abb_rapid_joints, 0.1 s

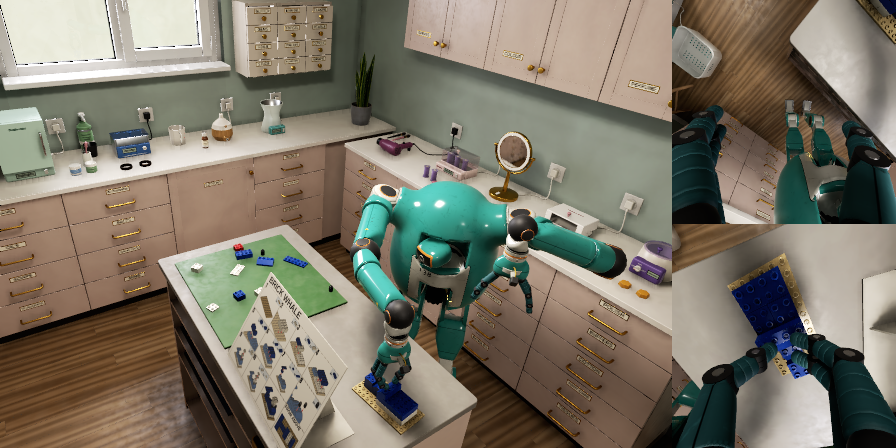R joints 97 22 -60 39 78 -95 90, 625 -74 88, 0 0 -100, 57 -82 0, 14, tips 0 -16 145, 12 15 146, -12 15 147. L joints 99 66 -50 111 -70 110 -18, 399 183 266, 0 0 -100, 0 -100 0, 126, tips 0 75 145, 12 -74 147, -12 -74 147. Torso joints 467. Base. Camera 1561 -2 1105, -84 -22 -50, -28 96 5
T_ROB_R: MoveAbsJ [97.0,22.2,-59.7,39.0,77.5,-95.0,90.5], vmax, fine, tool0;
T_ROB_R: g_MoveTo 13.7;
T_ROB_R: Set_thumb [0.0,-15.8,145.3];
T_ROB_R: Set_index [11.5,14.6,146.1];
T_ROB_R: Set_middle [-11.5,15.3,146.8];
T_ROB_L: MoveAbsJ [98.6,66.1,-49.7,110.7,-70.4,109.8,-18.0], vmax, fine, tool0;
T_ROB_L: g_MoveTo 126.1;
T_ROB_L: Set_thumb [0.0,75.1,145.4];
T_ROB_L: Set_index [11.5,-74.0,146.6];
T_ROB_L: Set_middle [-11.5,-74.0,146.6];
Set_torso [467.1];
Set_base [0.0,0.0,0.0];

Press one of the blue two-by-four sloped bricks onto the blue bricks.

T_ROB_R: MoveAbsJ [96.2,21.4,-60.0,38.0,77.0,-94.4,89.9], vmax, fine, tool0;
T_ROB_R: g_MoveTo 13.9;
T_ROB_R: Set_thumb [0.0,-15.6,145.8];
T_ROB_R: Set_index [11.5,15.0,146.2];
T_ROB_R: Set_middle [-11.5,15.1,146.1];
T_ROB_L: MoveAbsJ [98.6,66.1,-49.7,110.6,-70.5,109.8,-18.1], vmax, fine, tool0;
